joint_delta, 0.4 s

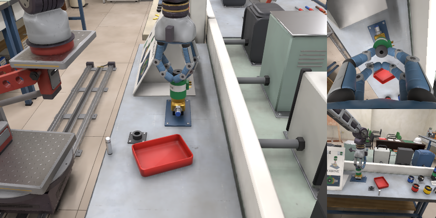R joints 34 36 90 0 54 -22, 801 -347 128, 0 -1 -100, 98 -21 0, 22, tips 19 -19 147, 18 19 147, -18 7 143, -18 -7 142. Torso joints 370. Base. Camera 866 -1019 463, -12 83 -54, 99 13 -2

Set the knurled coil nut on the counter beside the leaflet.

R489511480500509001485t500507498i500486495m500501500r500499501 B500500500
